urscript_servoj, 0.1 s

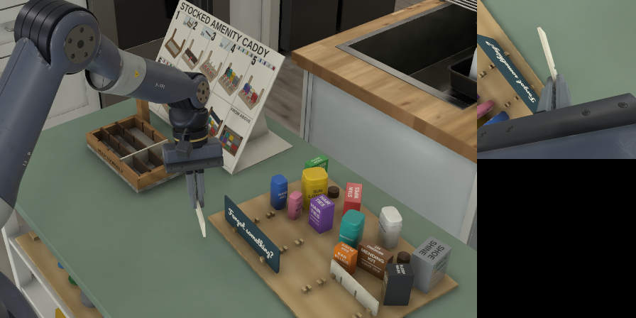R joints -13 51 72 -15 68 -44, 547 61 116, -13 -27 -95, -90 44 0, 3. Torso joints 575. Base. Camera -34 -794 963, 51 63 -59, 78 -62 0
servoj([-0.2290, 0.8944, 1.2641, -0.2533, 1.1856, -0.7718])
rq_move(248)
set_torso([0.575])
set_base([0.000, 0.000, 0.0000])

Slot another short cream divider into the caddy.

servoj([-0.3296, 0.9086, 1.2360, -0.3043, 1.1419, -1.0004])
rq_move(255)
set_base([0.000, 0.000, -0.0004])
